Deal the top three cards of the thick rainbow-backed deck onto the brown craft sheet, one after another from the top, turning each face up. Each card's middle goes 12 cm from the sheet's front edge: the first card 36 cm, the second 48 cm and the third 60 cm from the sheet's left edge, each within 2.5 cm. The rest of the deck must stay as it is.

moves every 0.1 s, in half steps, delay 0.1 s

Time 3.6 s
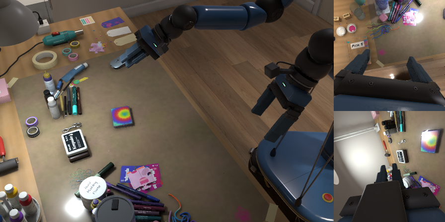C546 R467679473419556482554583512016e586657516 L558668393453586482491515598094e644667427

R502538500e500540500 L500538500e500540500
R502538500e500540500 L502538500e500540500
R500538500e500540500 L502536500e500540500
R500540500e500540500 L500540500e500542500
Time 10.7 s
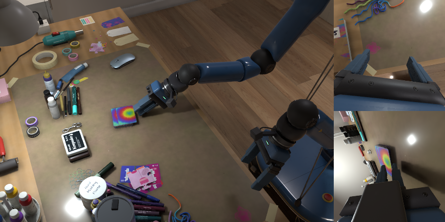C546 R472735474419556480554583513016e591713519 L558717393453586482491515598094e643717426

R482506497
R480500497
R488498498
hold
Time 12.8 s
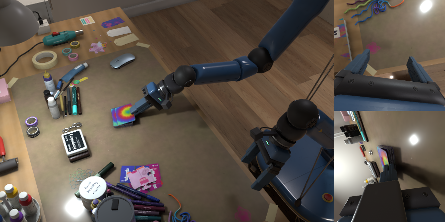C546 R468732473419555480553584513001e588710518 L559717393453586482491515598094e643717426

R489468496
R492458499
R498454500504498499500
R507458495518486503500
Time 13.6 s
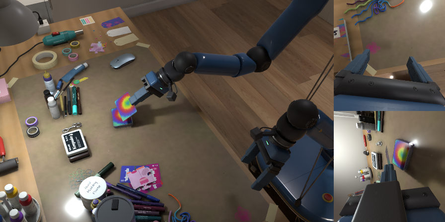C546 R471718470420556478539575553000e587708515 L559717393453586482491515598094e643717426

R548482470568446516500
R557486465572442519500
R562490460575438521500
R568498457579436522500
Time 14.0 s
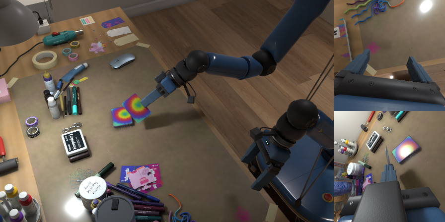C546 R481715463422558476504543590000e591711514 L559717393453586482491515598094e643717426

R571504454579434524500
R573510454579432526500
R571514454579432526500
R566520457577434526500
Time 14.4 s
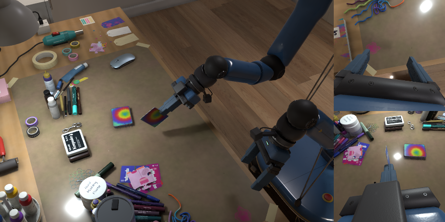C546 R499717452425560472449474582000e601716512 L559717393453586482491515598094e643717426

R561524462574434527500
R553526467570438527500
R544524471567442526500
R534526478559446523500
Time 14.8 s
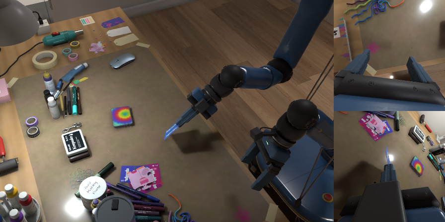C546 R511722444427561469432431525000e608719512 L559717393453586482491515598094e643717426

R527526482553450522500
R518524489545458520500
R511522494536466514500
R505516497521480508500
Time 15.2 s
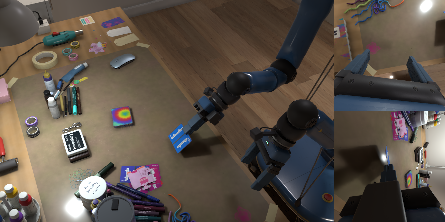C546 R515728442429562467442421478000e611721513 L559717393453586482491515598094e643717426

R502512498
R502510500
R504508503
hold
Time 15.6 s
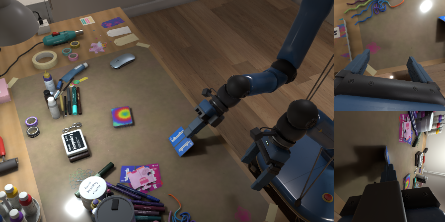C546 R516730442429562467444421474000e612721514 L559717393453586482491515598094e643717426

hold
R500500500
hold
R500500500500500500516
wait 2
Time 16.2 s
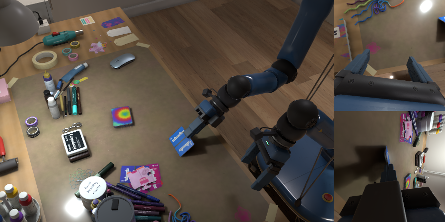C546 R516730442429562467444421474008e612721514 L559717393453586482491515598094e643717426

hold
R500500500
R504508503
R508518503
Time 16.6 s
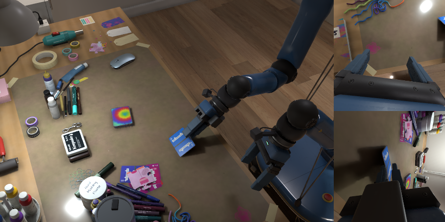C546 R516731442429562467444421474016e612721514 L559717393453586482491515598094e643717426

R508520503
R508518503
R515512507
R521502510
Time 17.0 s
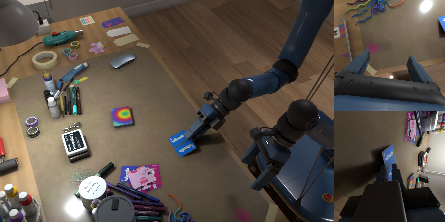C546 R519735443429562467444421474016e615723516 L559717393453586482491515598094e643717426

R519490509
R513484508
R496472510500502502500
R477464514500504502500
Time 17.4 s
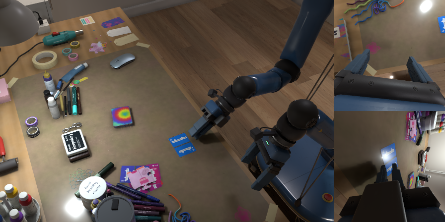C546 R521733445429562467444421474016e616724517 L559717393453586482491515598094e643717426

R453466524500506502500
R435474533500508502500
R422482541498508502500
R415488546497508504500
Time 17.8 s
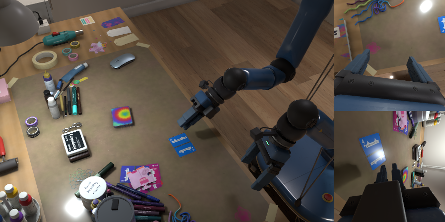C546 R507726452426560470444420478016e608721516 L559717393453586482491515598094e643717426

R410494547499510504500
R408496549499510504500
R410500549499508504500
R414502548500508502500
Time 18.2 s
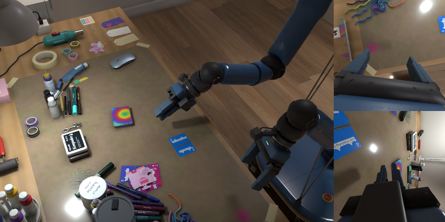C546 R489725461423558475445419482016e601717516 L559717393453586482491515598094e643717426

R419502543500510502500
R426502540499508504500
R439502534499506504500
R453502526500506502500
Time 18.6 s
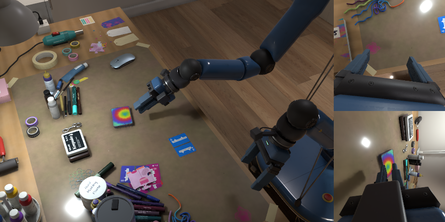C546 R470726471420556479446417486016e588710517 L559717393453586482491515598094e643717426

R475500514
R493498505
hold
hold
hold
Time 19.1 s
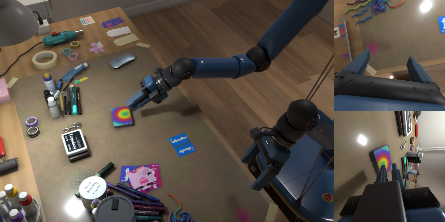C546 R467726473419556481446417487016e586708517 L559717393453586482491515598094e643717426

R474504496
R447510489
R441514488
R449518491
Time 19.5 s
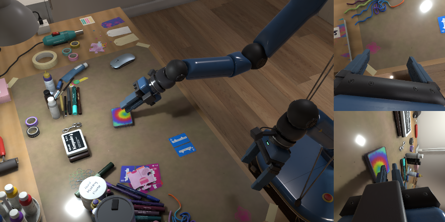C546 R458728471420556481445417487016e579701514 L559717393453586482491515598094e643717426

R467518494
R484516497
R496512499
R500506500
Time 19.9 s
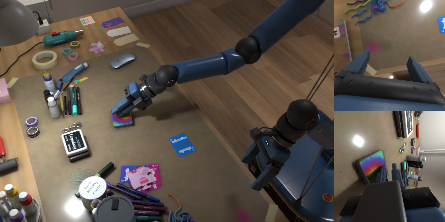C546 R453732471419556481446417487016e574696513 L559717393453586482491515598094e643717426

R504504501
R506500501
R512500502
R513500504
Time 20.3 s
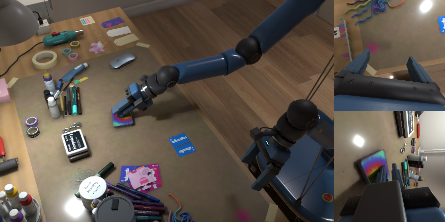C546 R455732471419556481446417487016e576698514 L559717393453586482491515598094e643717426

R513500504
R515502505
R516500503
R514500502
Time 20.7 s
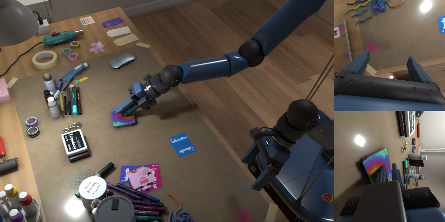C546 R458732472419556481446417487016e579701515 L559717393453586482491515598094e643717426

R512502502
R510502502
hold
hold
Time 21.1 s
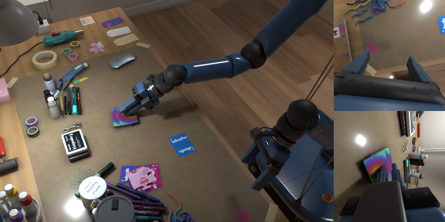C546 R460732472419556481446417487016e580703515 L559717393453586482491515598094e643717426

hold
R500496500
R504490503
R523486506
R545488512
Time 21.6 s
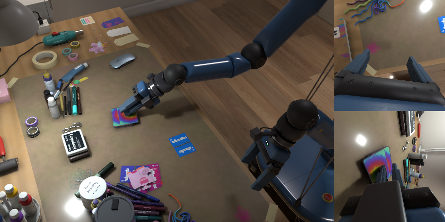C546 R461731472420556481445417487016e581704515 L558717393453586482491515598094e643717426

R556496514
R555506512
R535516508
R513522504
